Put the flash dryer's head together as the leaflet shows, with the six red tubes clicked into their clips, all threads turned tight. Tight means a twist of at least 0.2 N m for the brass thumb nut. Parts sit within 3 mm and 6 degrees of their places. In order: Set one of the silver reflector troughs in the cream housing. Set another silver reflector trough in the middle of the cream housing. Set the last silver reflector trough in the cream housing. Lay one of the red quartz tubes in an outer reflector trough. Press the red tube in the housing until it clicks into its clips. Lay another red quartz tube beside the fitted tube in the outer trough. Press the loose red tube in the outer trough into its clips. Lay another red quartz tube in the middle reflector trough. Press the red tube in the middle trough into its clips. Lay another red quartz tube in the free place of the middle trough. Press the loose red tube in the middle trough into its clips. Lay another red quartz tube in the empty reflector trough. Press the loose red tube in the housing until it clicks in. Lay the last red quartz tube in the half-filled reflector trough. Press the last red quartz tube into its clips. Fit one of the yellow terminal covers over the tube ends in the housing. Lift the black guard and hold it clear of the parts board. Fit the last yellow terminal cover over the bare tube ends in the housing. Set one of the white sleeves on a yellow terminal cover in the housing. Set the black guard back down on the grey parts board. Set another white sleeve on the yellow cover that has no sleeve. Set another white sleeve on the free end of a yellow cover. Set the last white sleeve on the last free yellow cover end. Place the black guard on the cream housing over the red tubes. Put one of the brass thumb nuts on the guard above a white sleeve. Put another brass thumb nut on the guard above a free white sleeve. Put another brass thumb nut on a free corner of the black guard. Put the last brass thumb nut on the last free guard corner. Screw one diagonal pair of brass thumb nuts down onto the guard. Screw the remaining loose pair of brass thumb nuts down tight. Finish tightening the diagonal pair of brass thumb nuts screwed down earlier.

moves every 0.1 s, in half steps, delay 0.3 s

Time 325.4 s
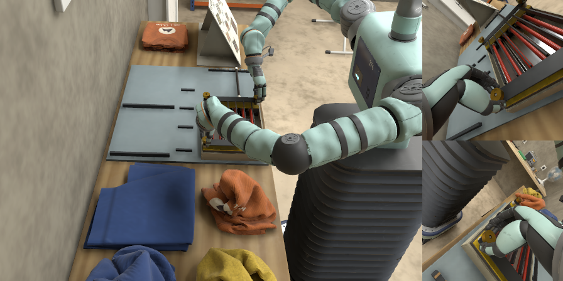C542 R550714554500600500528500404025t512519604i521557605m505558605e584631619 L503714494500600499529499404024t514478604i521442606m505441605e549653413

R500496500503396500500t501502500i499498500m500498500 L499494499501394501500t499500501i499504500m501501501
R501496499501390501500t501501500i500495500m500495500 L501494499500388503500t499497500i499507499m501504500
R500496500501392501500i500495500m500495500 L501494499499390501500i500507499
R500498500503428500500i500495500m500495500 L501496499499426501500t500495500i500502499m500505500
Ri500495500m500495500 L501496499499474501500t501498500i500502500m500501500
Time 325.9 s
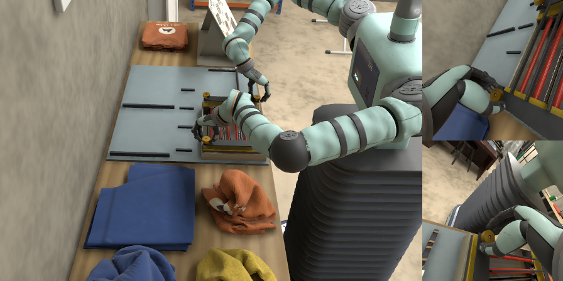C542 R550714554500600499593499464027t512519604i520559605m505559605e566631606 L504714494501600501593499464025t513479604i520441606m505441605e548653416

R501496499503530503500i500495500m500497500 L503496497499532499500t501492498i499504499m499503498e501494479
R503496500503580503500t500505499i499498499m500498499 L503498497499580499500t502486496i498507498m499506497
R501498499500602503500t500512497i499496498m500495497e552516559 L503498497500602500500t501485495i498509497m500507497
R501498499499608501500t501517496i498494497m499492496 L503498497500610500500t499485495i499510497m500508497
R503498497500606500500t503515496 L503498497501608501500t498486496
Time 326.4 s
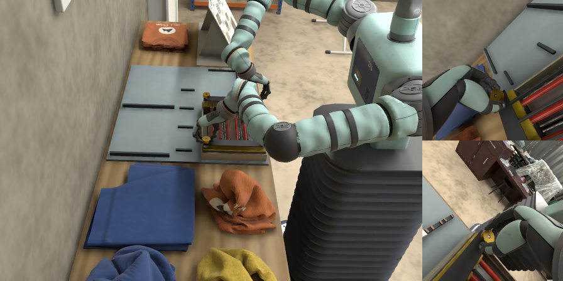C542 R550714554500600500600499506021t513520604i521552606m505553606e560630599 L504714494500600501600500506020t513477604i520445606m505444605e547655424

R504498498500600500500t505515496i498491497m499491496 L503498497503602500500m500507498
R504496498499596501500m500492497 L500496497501596499500t496487496
R504496498499596501500t507515496 L500496497501596501500
R503496500499594501500t506510498i499495499m500495498 L503496500501594501500t496491497i499508498m500504498
R503498500499586501500t502502500i500499500m499498500 L506496500503588500500t500498500i499502500m500499500
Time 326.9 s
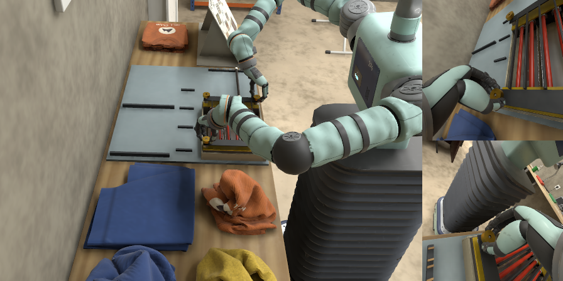C542 R549714554500600501561501421018t509522604i520552605m505553605e576632614 L504714494501600499562499421017t516475604i520445605m505445605e549651411

R503498500501578501500t501499500i500501500m499500500 L507496501504582498500t500501500i499500500m500497500
R500496497500564503500t499498500i500502500m499499499e514474502 L507496501501566499500t499502500i500499499m501497500
R500496497499534501500t500497500i499503500m500499499 L503498500500536500500t499502500i500498500m501498500
Rt500497500i499503500m500501499 L500498500t499502500i500497500m500498500
Lt499502500i500497500m500498500
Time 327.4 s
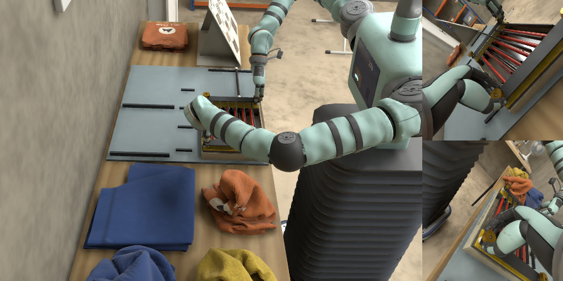C542 R550714554501600501482501402020t509522604i520552605m505557606e590628622 L504714494500600500483501401019t518476604i520444606m504445605e548658421

Rt500499500 Lm500499500
Rt502499500i500503500m500503500 Lt499502500i500498500m500499500
R503498497t503500500i500503500 L501498499t500501500i500499500
R503500497501488501500t503500501i500503500m501502500 L500500497500488500500
R503500500501460501500 L500498497500458500500t498500500i500499500m500499500
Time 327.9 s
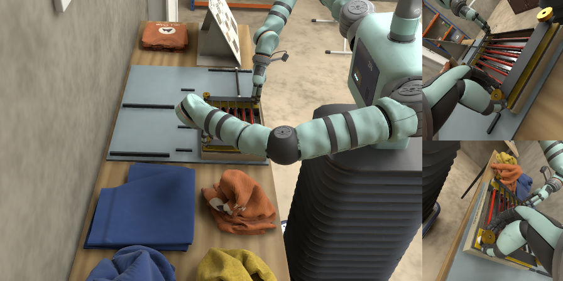C542 R549714554500600500468500405025t508519604i520556605m505557605e591626622 L503714494500600501468501405025t517479604i520441605m505442605e548658426

R503498500500436500500t502500500 L501498496500434500500t497501500
R501496496499422499500t501500500 L501498496500422500500t497501500m501499500e504470443
R501496496500410500500 L501496496499412501500t498501500
R501496499500404500500 L503496497500406500500i500501500e498444473
R500496500500406500500 L506496500503408500500e501482487
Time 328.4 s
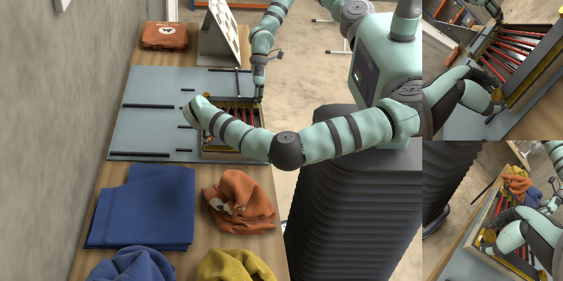C542 R550714554500600501501501400028t512519604i520560605m506560605e586629620 L503714494500600500503500400028t515481604i520439605m505441605e549655416

R500498500500408500500 L506496500503408500500t499500500
R500498500501402501500 L503496497501402501500
R500498500501408501500t500503500i500497500m500497500 L500494497501406501500t499497500i500504500m500502501
R500498500503444500500t500505500i500495500m500495500 L500496500500444503500t500495500i500506500m500504501
Rt500502500 L500498500499482501500m500504500
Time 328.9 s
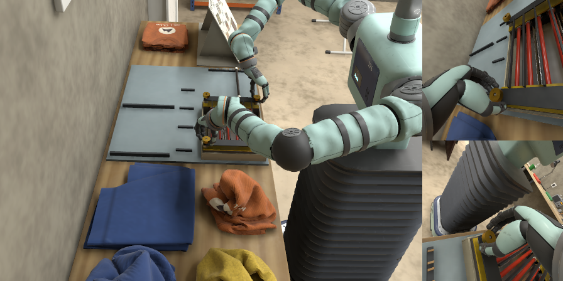C542 R550714554500600499572499430029t512519604i520560605m506560605e573632612 L504715494501600500572499430028t513481604i520440605m506440605e548649412

R503500500501498501500t500499500i500495500m500495500 Lt500496500i500501500m500506500
Ri500495500m500495500 Lt500501500m500506500
R501500499501502501500i500495500m500497500 Lm500503500
R500500500501506501500t500501500i500499500m500499500 L501498499500506500500t501493498i499507498m500503498
R500500500500518500500t501510498i500497498m500496498 L501498499500520500500t501484495i498510497m499507496
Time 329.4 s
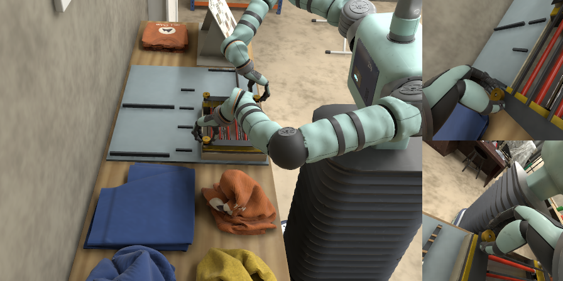C542 R550714554500600500594500467022t512520605i520554605m506554605e565632605 L503714493500600500594500467020t513477605i521444606m506445606e548652416

R501500499500532500500t502517496i499493498m499493497 L503498500500532500500t502479493i498512496m499509495
R503500500500540500500t503521494i498490497m499490496 L503498500501538501500t502481494
R503498500499540501500i498491497m499490495 L503496500501538501500t501481494m500507497
R501498499500540503500t504520494i498491497m499488495 L501496499500538500500
R501498499501540501500i499492497 L503498500500540500500t498482494
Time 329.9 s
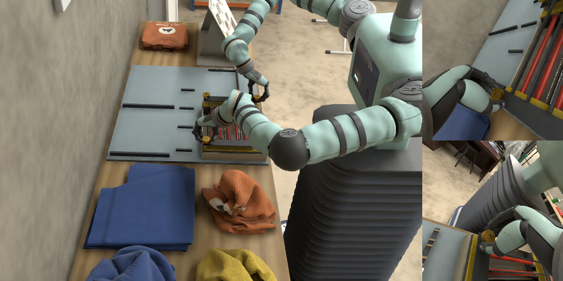C542 R550714554500600500589500455019t512521604i520552605m506553605e568632608 L503715493500600500589500454017t513476604i520445605m505447604e548652414

R501498499500540500500t506520494e522496515 L503498500500540500500
R500498497500540500500 L503498500500540500500
R500498497499540501500 L503498500500538500500
R501498499499536501500 L504496501500536500500t495482494
R500498500500522500500t508520493 L504496501500522500500
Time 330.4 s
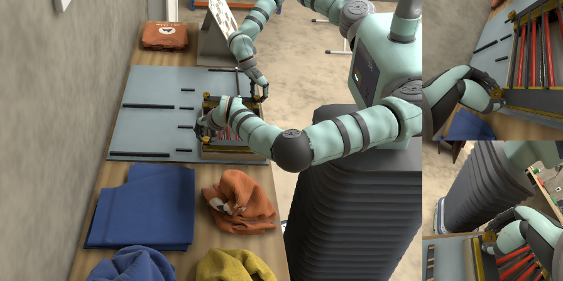C542 R550714554500600500567500426017t509522604i520550605m505553605e575632613 L503714493500600500567500426017t516476604i520445605m504448604e549649412

hold
Lt494482493m501505498
L504496501500502500500
Rt509520494m499487495
Lt493482493
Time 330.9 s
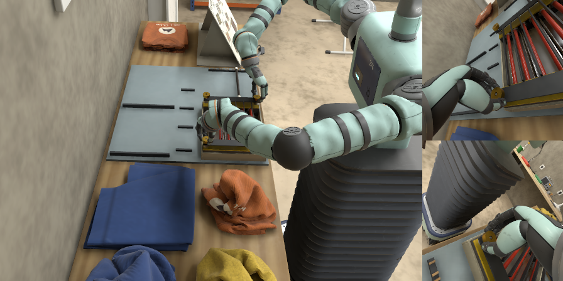C542 R550714554501600500547500412016t509522604i520549605m505553605e579632616 L503714493500600500548500412016t517476604i520445605m504448604e549649412

Rt506514496i499495498m500491496 Lt495487496i499508498m500504499
Rt501504499i500498499m500497499 Lt499496499i500502499m500501499
Rt499499500i500501500m500501500 Lt501501500i500499500m500499500
R501498499t499499500i500501500m500501500 Lt501501500i500499500
Rt499498500i500502500m500502500 Lt500502500i500498500m500498500
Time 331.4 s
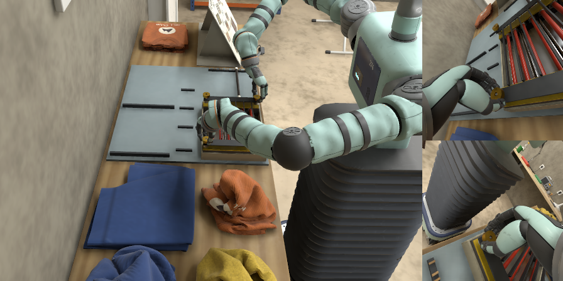C542 R550714554501600500547500412017t511522604i520550605m505553605e579632616 L503714493500600501548500412017t515476604i520445605m505448605e549649412

Rt500498500i500502500m500502500 Lt499502500i500498500m500497500
Rt500494500i500509500m500507500 Lt499505500i500495500m500492500
Rt501495500i499511500 Lt497506500m501491500
Rt502498500i499508500 Lt497504500m501494500
hold
hold
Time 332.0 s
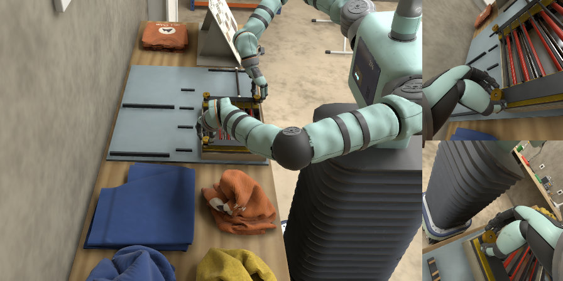C542 R550715554500600500547500412025t510518604i521555605m505558606e579632616 L503714494500600501547500412025t516480604i521441605m504443605e549649412

hold
R501492499 L503494497
R499468499 L506470497
R491446497t501502501i500498501m500498500 L513446498t499498500i499502500m500502500
R463452498500504500500t501503500i500499500m500498499 L542450498500504500500t500497500m500501500
R432470500500508500500t501510499i500496500m500495499 L572468499500508500500t500490498i499505499m500504499
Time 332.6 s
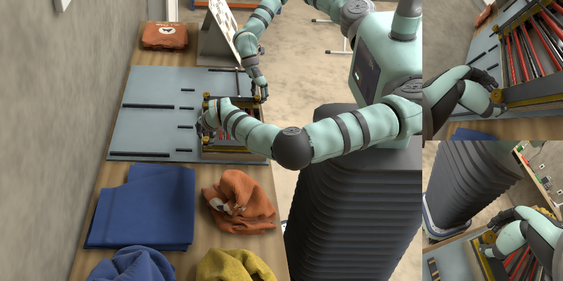C542 R550714554500600500547500412034t512516604i520562605m505562606e579632616 L503714494500600500547500412034t513484604i521438605m505437605e549648412

R415486497500510500500t500501500i500499500m500499500 L588488497500510500500t500499500i500501500m500500501
R408498499500510500500t500498500 L595500498500510500500t500494499i500503500m500503500
R405504499501508501500 L598506498500510497500t500504501i500498501m500499501
R407504498500510503500m500501500 L599506499500510497500
R411504499500510503500 L599506499500510500500
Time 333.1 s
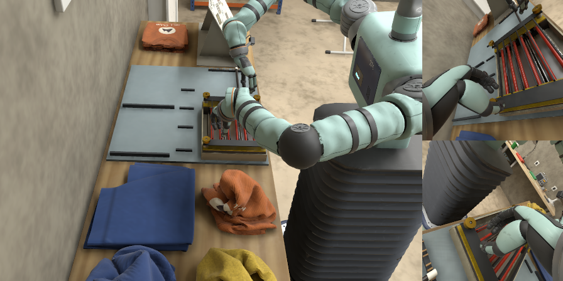C542 R536705554501600500543499410024t513522604i520560605m505559605e575630613 L517705494499600500543501410024t513478603i520441605m505440604e550642406

R415506500501510501500 L593506499500510500500
R429504500501508501500 L575502499
R452502499 L554502498500504497500
R476500499500502503500 L528500499499504499500
L511498500
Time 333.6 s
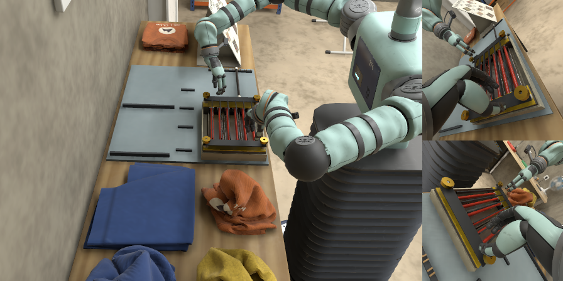C542 R511707554501600499535499406030t513518604i520560605m505560605e562636601 L542707494499600500535501406029t513481604i520440606m505439605e553645400

R501498499
R503498500501500501500
hold
hold
L501498499
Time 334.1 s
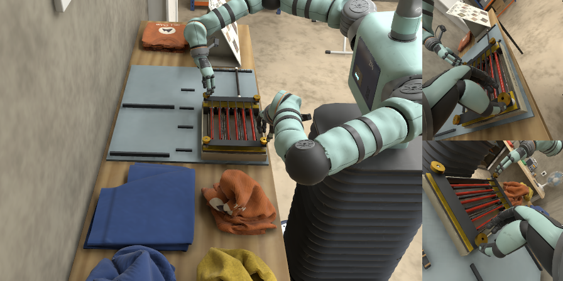C542 R504707554500600499533499406030t513518604i520560605m505560605e558638596 L549707494500600500533500405029t513481604i520440606m505439605e554647400

hold
hold
R503502497 L501504499501500499500
R503508497501502501500 L501510499
R501512499 L501514499
R503514500 L501514499
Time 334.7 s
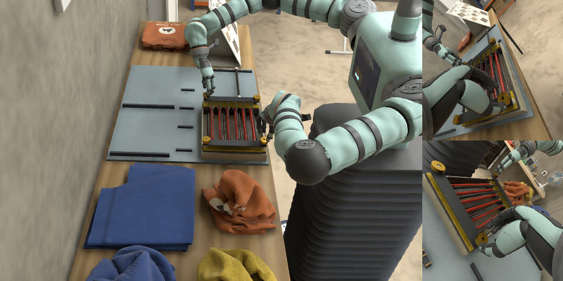C542 R504708554500600500533500406030t513518604i520560605m505560605e558638596 L549708494500600500533500405029t513481604i520440606m505439605e554647400

R503514500 L501512499
R503510500t500501500i500499500m500499500 L503510500t500499500i500502500m500501500
R501506499t500504500i500498500m500498500 L503508500i500501500
R501502499t500501500i500499500m500499500e491498492 L503504500
Rt500504500i500497500m500498500e487480488 Lm500501500
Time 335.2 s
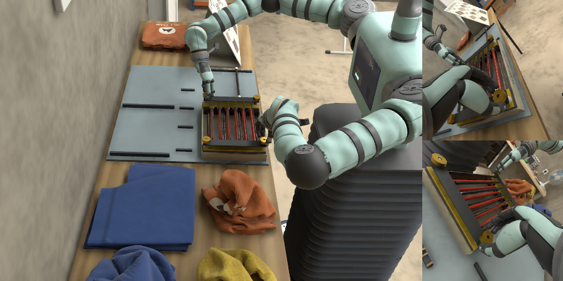C542 R504712554500600500532500405030t513518604i520560605m505560605e558640596 L549712494501600500533500405029t513481604i520440606m505439605e554650400

R504496498t500499500i500501500m501500500e482468481 L501498499
Ri500501500e482464475
Rm500501500e482464470
Re482468467
R501496499e480472462
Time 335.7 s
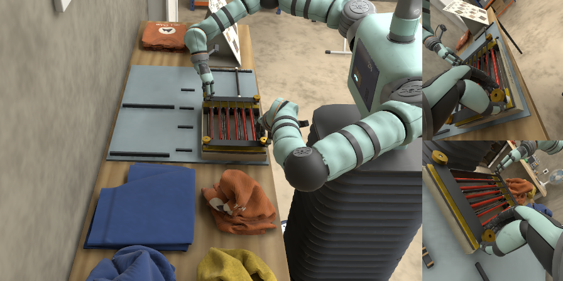C542 R504713554500600500532500405025t513521604i520559605m506559605e556637594 L549713494501600500533500405027t513481604i520441606m505441605e554652400

R501498499i500499500e482472458 Li500502500m500501500
Rt500504500i500495500m500495500e486482468 Lt500496500i500506500m500505500
L503498500500502500500i500506500m500505500
Ri500494500m500495500 L503496500t500496500i500507500m500505500
R503496500500502500500t500499500i500494500m500495500e502512507 Lt500501500i500502499m500505500
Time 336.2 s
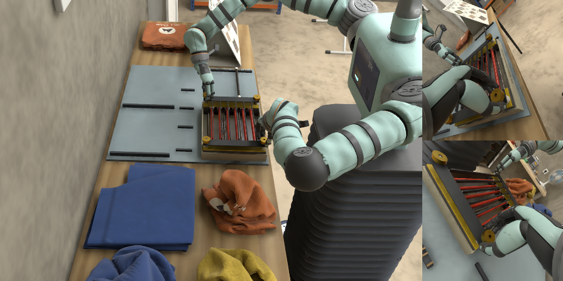C542 R504713554499600500532500405026t513520604i520558605m505558605e551626584 L549713494501600500533500405025t513480604i520443606m505442605e554652400

Rt500503499i500498499m500498499e502514510 L503498500500502500500t500499500i500504499m500501500
Rt501510498i499496498m500496498 Lt500492498i499506498m500503498
R503498500500524500500t502516496i498493498m500494497e512506525 L504498498500524500500t501485496i499509498m500505497
R503496500500560500500t502516496i499492498m500493497 L506498497500560500500t502483495i499510497m500507497
R504496498500582500500i499491497m499492497 L503498497499582501500e482452525
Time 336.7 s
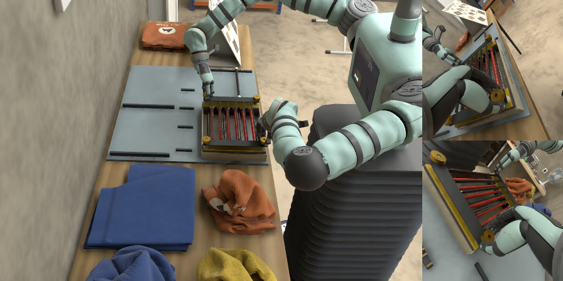C542 R504713554499600500531500405020t513521604i520554606m505555605e552626586 L549713494501600500531500405021t513479605i520446606m505446606e554651400

R504496498499590501500 L501498499500590500500e488496524
R503496497499596501500t502515495 L501496499501594499500t502486496
R501496496500602500500 L503496497503602500500
R501496493500606500500 L503498497503608500500
R501496496499608501500 L503496497500610500500
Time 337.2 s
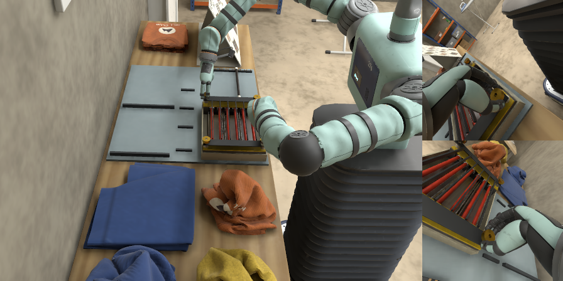C542 R504713554499600500468500405018t512524604i521554605m505554605e559621595 L549713494500600499469499405017t513476604i521446606m505446605e551645404

R501494496500610503500t503513497i499494499m500495499e481470455 L503496497500610500500t502488497i498509498m500506498
R500494497501610501500t502505499i499498499m500498499e482494470 L503496497500610500500t501496499i499503499m500502499
R503496497503600500500t501500500i500501500m500501500e484526491 L503496497500600500500t500501500i500499500m500499500
R506498497501526499500t501500500i500502500m500502500e507542534 L501498496499526501500m500498500
R504498496501442499500t501499500i500502500m500502500 L501498496499442501500t499501500i500498500m500498500
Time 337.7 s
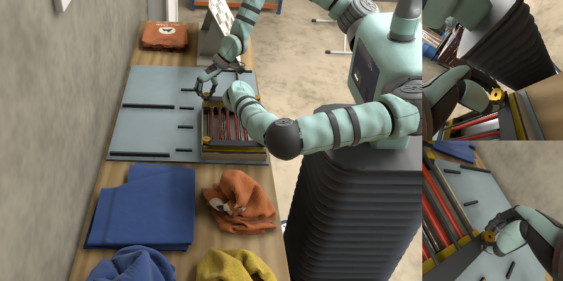C542 R503713553499600500403499477018t511522604i521553605m505553605e559611591 L549713494501600500403501477018t513477604i520446606m506447605e546651422

R503496497500400500500t500498500i500502500m500502500 L504496496499400501500t500502500i500498500m500498500
R503496497500390500500t500498500i500502500 L503498494499388501500t500503500i500497500m500497500e517502409
R503496497500386500500t500498500 L501498496500386500500
R501496499500388500500e473504464 L500498497501388501500t500501500
R503496500500394500500i500501500m500501500e477530484 L500498497501394501500i500498499
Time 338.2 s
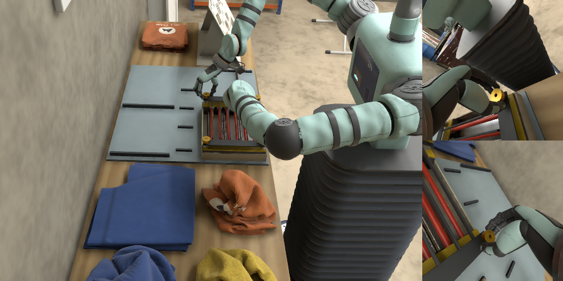C542 R504713553500600500409500458023t512520604i521556605m504556605e561615596 L549713494500600499410500457024t512479604i521443606m506443605e546651422

R504498501501400499500t501501500i499500500m501500500e481554496 L501496499501400501500i499502499m500501500
R504498504501404499500i499495500m501495500e477564492 L506496500501404499500t500495500i499507499m500501500e512482470
R502498504501406499500t500501500i500496500 L509494503503410497500i499506500e526548467
R501498501501420499500i500495500m500495500e472554466 L504496501503420500500i500503500e529580472
R504498498500456500500t500503500i500499500m500498499 L500496497503452503500t500499500m500501500
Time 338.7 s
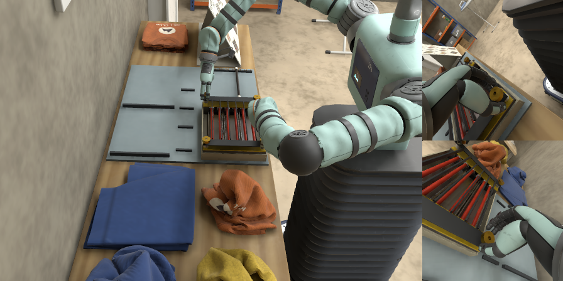C542 R504713553499600500486500401026t512518604i520557605m505557605e557619592 L549714493500600498486498401027t512481604i520441605m506442605e550644404

R504498501500500500500t501509499i499497499m500497498 L500496500501496501500t501494499i499503499m500504499
R503498503500548500500t501514497i499495498m500495497 L501498501500548500500t501489497i499507498m499507498
R503498500500584500500t502515496i499494498m500493497 L501498499500584500500t502485495i499508497m499508497e481450518
R503496500500600500500t502515496i499492498m499490497 L499498499500598500500
R503496497499606501500 L499496501501604501500t500486496i499509498m500508498
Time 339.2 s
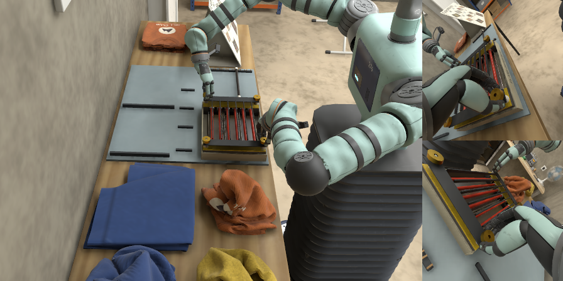C542 R504713554499600500524501403020t512521604i520554605m505554605e553628588 L549713494501600500523500403020t513476604i520445605m506443605e555654399

R501496496499608501500m499490496 L501496501503608500500
R501496496499610501500 L501496501503610497500m500507498
R501496496499612501500 L501496501501612499500
R500494497499612501500t502513497i499496499m500494498e480466451 L503496500501612499500t500488497i499506498m500505498
R501494499500612500500t501505499i500499499m500498499e482496470 L503496500501610499500t500495499i499502499m500502499
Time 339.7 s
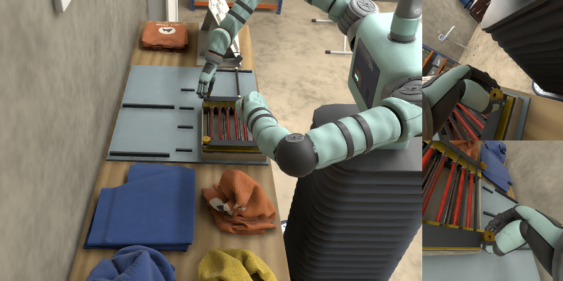C542 R504713553500600500435500424018t512522604i520552605m505553605e561617597 L549714494500600499435499424017t514475604i521446605m505445605e550650408

R503496500503602500500t501500500i500501500m500501500e484526491 L501496501501600499500t500500499i500499500m500499500
R506498500503528500500t501500500i500502500m500502500e502530521 L503496500500528500500t500501500i500498500m500498500
R507496498501442499500t501499500i500503500m500502500 L503496500500444500500t500501500i500498500m500498500
R506496497501400499500t500498500i500503500m500502500 L504496498500402500500t500502500i500498500m500498500
R504496498500390500500t500497500i500503500m500503500 L503496497500392500500t500502500i500498500m500498500
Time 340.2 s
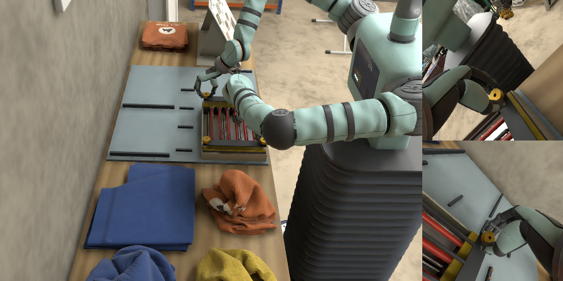C542 R503713553499600500400499507020t511520605i520552605m505554605e558613589 L549713494501600500400501506020t514477604i521445605m505444605e545651431

R503496500500390500500t500497500 L500498497500390500500t500502500e521494413
R503496500500390500500t500499500i500503500m500502500e482516484 L501498499503390500500
R503496500500392500500t500501500i500503500m500502500e483538492 L501498499501392501500i500498500
R506498503501398499500t500503500i500500501m501499500e480556495 L501496499500398500500t499499500i499502500m500501500
R504498504501404499500t500502500i500497501m501495500 L503496500501404499500t499495500i499506500m500505500e512484470
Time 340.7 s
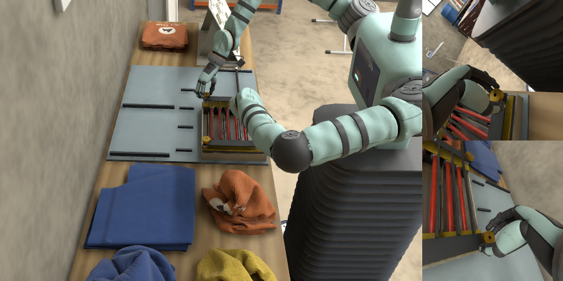C542 R503713553499600500443500418027t512517605i520556605m505558605e559614593 L549714494500600499443499418026t513480604i521442605m505441605e550650408

R503498503501408499500i500496500e468556464 L507496501503408500500e522542471
R504496498500422497500i500493500m500495500e472552466 L503496500503422500500t500496500i500501500m500505500
R504496498500460497500i500493500m500501500 L499496499501456501500t501498499i500502499m500502499
R503498500501504499500t501504499i500498499m500498499 L499498499501502501500t501493498i499505499m500505498
R503498500500550500500t501510498i499497498m500496498 L501498499500550500500t501487496i499508497m500508496e490466507
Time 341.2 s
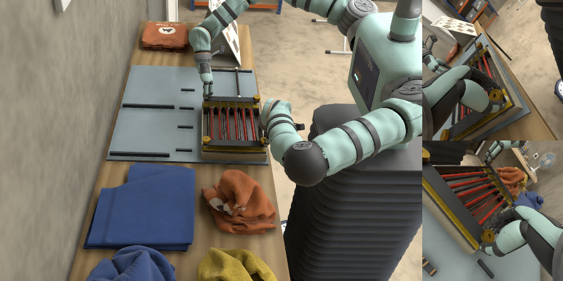C542 R504713554499600500527500404023t512519605i520555606m506555606e553628588 L549713494501600500526499403020t512477605i520445606m505444606e554652400

R503498500499582501500t501515496i498494497m499493497 L501498499499582501500t501485495i499509497m500509496
R503496500499596501500t502516496i498492497m499492497 L499498499499594501500t500486496i499510497
R504496498500602500500 L499496499500598500500i499509498
R501496496500606500500m500492497 L500494500501604499500
R500494494499608501500 L500496500503610497500i498508498
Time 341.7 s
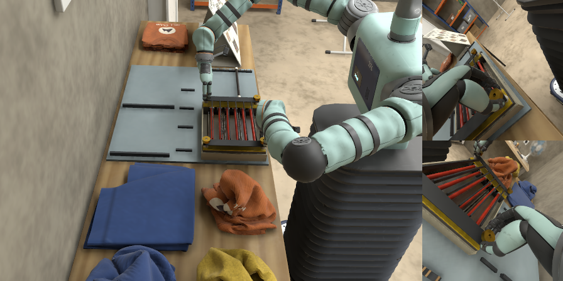C542 R504713554499600500490500401019t512522604i520553605m505554605e557625593 L549714494500600499489499401017t514475604i520446605m505445605e552647402

R501494496499610501500t502515496 L500496500503612497500
R500494497499612501500t502514497i499495499m500494498e481464453 L501496499503610500500t499488497i498507498m500507498
R500494497500612503500t501506499i500498500m500497499e480494465 L503496500501610501500t500495499i500503499m500503499
R503496500501604501500t501500500i500501500m500501500e484522488 L501496501500604500500t500501500i501500500m500499500
R506496500501534499500t501500500i500502500m500502500e504528523 L501496501500536500500i501499500m500498500
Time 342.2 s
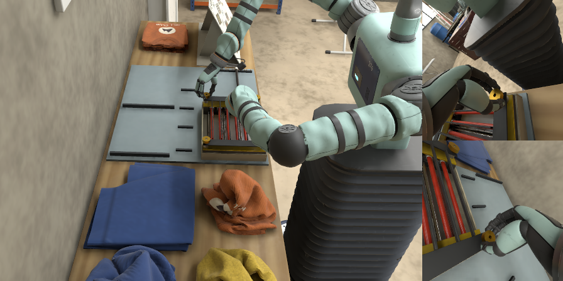C542 R503713553499600500406499465018t511521604i519551605m505552605e559611590 L549714494501600500406501465017t514476604i520446605m505445605e546651421

R506496500503450497500t501499500i500503500m500502500 L503496500499448501500t500501500i500498500m500498500
R504496498501404499500t500498500i500503500m500502500 L503496497499402501500t499502500i500498500m500498500
R506496497500390500500t500498500m500502500 L501496496500392500500t500502500i500498500m500498500e517502412
R504496498500388500500 L501498499500390500500i500498500m500499500
R503496500500388500500t500500499i500502500m500502500e484514485 L501498499500390500500
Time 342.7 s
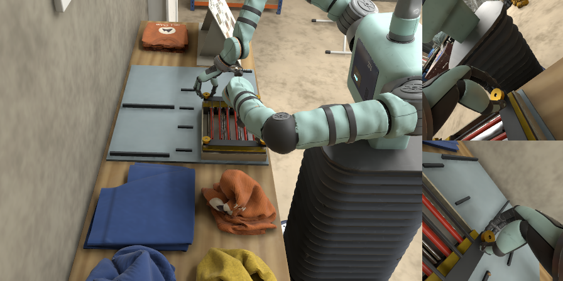C542 R503713554500600501402500479023t512519605i520554605m505555605e560614593 L549713494500600500403500478022t514478604i521444606m505443605e545651427

R503496500499394499500t500501500i500503500m500502500e481536491 L500498497501394501500t499500500i499498500
R504498501500400497500m500502500e480556495 L500498497501400501500t499501500m500499500
R506500503501404499500i500496500m500495500 L503498500501406499500t499495500i499506500m500505500e510480469
R504496504501408499500i500496500m500495500e469552469 L507496501501410499500e522542468
R503496500501418499500i500496500m500495500 L506496500503418500500i500507500m500505500e529580472
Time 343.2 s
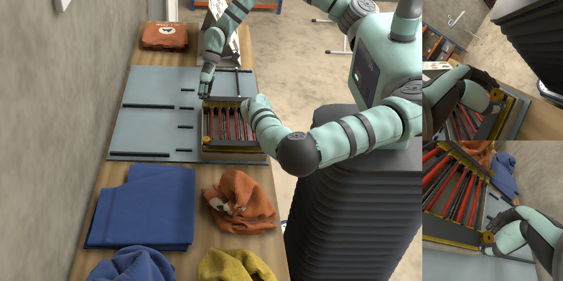C542 R504713553499600500467500406027t512518604i520558605m505558605e559616593 L549714493500600499468499405026t514480604i521441606m505441605e550647406

R503496497500452500500t500502500i500501500m500499500e481536477 L499496499503448503500t500501500i500507500m500500499
R504496498500484500500t501507499i500498500m500497499 Lt501495499i499504499m500504499
Rt501512497i499495499m500496498 Lt501489497i498507497m499507497
Rt501514496i499494498m500494497 Lt502483495i498509496m499509497
Rt502514496i499493498m500492497 Lt501488497i499506498m500506498
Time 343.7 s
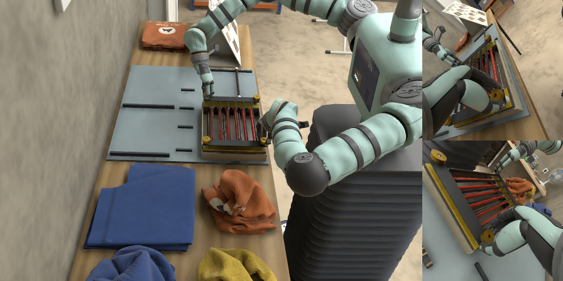C542 R504713554499600500532500405022t512520605i520555605m505554606e553628588 L549713494501600501532501405020t513478605i521446607m506443606e555654399

L500496497t501487496m500506498
R504496498500512500500i499493498m499492497 L500496497500510500500t501485496i498507498
R504496498500546500500 L501498499497546500500t501484495i498509497m500508497
R504496498500582500500 L501498499497582500500e478450521
R504496498499598501500 L499498499500598500500
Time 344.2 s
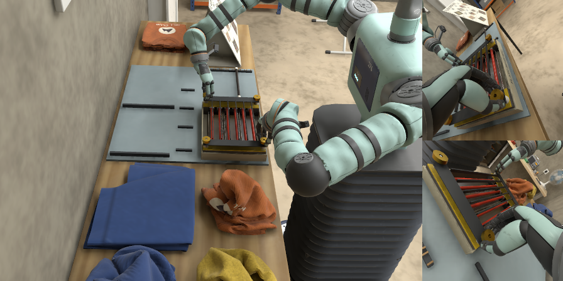C542 R504713554499600500531501405018t512523604i520554605m506554605e553629588 L549713494500600501531501405018t513476604i521447606m505445605e555655399

R503496497499604501500 L499496499503602500500
R501496496500608500500 L499496499503606500500
R503496494499610501500 L501496499501610499500
R503496494499610501500 L501496499501612499500
R500494497499612501500t502513497i500495499m500495498e478462447 L500496500501612499500t499487496i498508497m500507497
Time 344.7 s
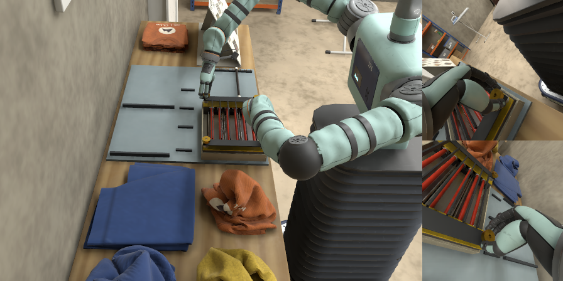C542 R504713554500600501453501412018t512523604i520554605m504553605e560621597 L549714494500600499454500411017t514475604i521447606m506445605e551648405

R500494497499612501500t501505499i500498499m500498499e477490457 L503496500500612500500t499495499i499503499m500503499
R503496497501606501500t501500500i500501500m500501500e479520478 L503496500501606501500t500501500i500499500m500499500
R504498498503536500500t501500500i500502500m500502500e501530520 L501496501500538500500
R504498498501450499500t502499500i500503500m500502500 L501496501500450500500t500501500i500498500m500498500
R504496498501404499500t501498500i500503500m500502500 L503496497500402500500t499502500i500498500m500497500
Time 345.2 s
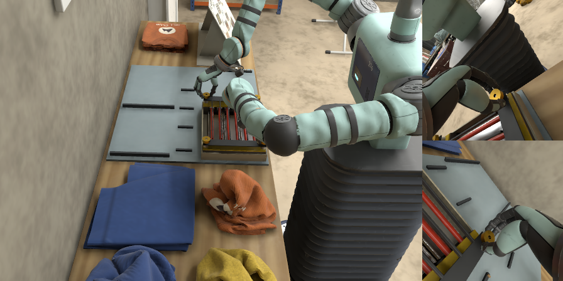C542 R503713553499600499400499495019t510521604i520553605m504553605e558610588 L549714494500600500400500494018t514477605i520447606m506445605e546651426

R506496497500390500500m500502500 L503496497500392500500t500503500i500497500m500496500e515502410
R504496498500388500500 L503498497500392500500m500498500
R504496501500390500500t500501500i500501500m500503500 L501498499500390500500
R503494500500392500500t500501500i500501500e481534491 L500498497500392500500t499500500i500498500e514492458
R503496500501396499500t501501500m501500500e481556496 L501498499501398501500t498499500i499501500m500501500e514464456
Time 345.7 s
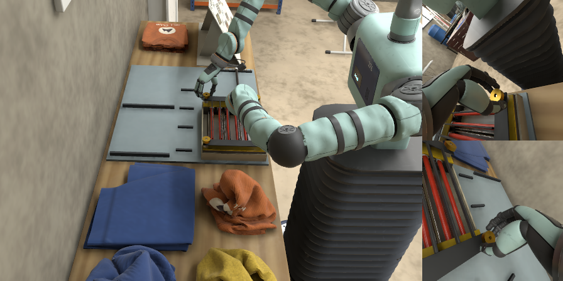C542 R504714553499600500419500441025t512519604i520557605m504556605e561613595 L549713494500600499420500440026t514480605i521442606m506440605e547652417

R503498506501402499500i500497500m501496500 L504496498503402500500t498495500i499507500m500505500
R503498506501408499500 L506494500503408500500t499495500e522528471
R503500500501420499500m500496500 L504498501503420500500t500495500m500505500
R503496497501456499500t500503500i500501500m500499500e481530474 L499496499501454501500t500498499i500503499m500501499
R504498498501500499500t501508499i500498500m500497499 L499496499501498501500t501492498i499505498m499504498
